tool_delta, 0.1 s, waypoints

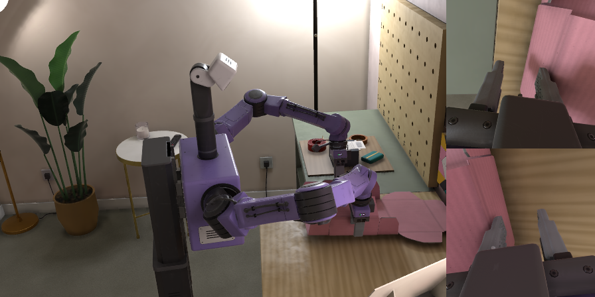R 354 975 1420, 1 97 24, -2 24 -97, 44. L 363 975 1742, -1 97 -24, -3 -24 -97, 44. Base. Camera 1063, -4 42 91, 100 8 0

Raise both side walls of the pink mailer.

R499501408484500500501 L500500408515499500501 B500500500
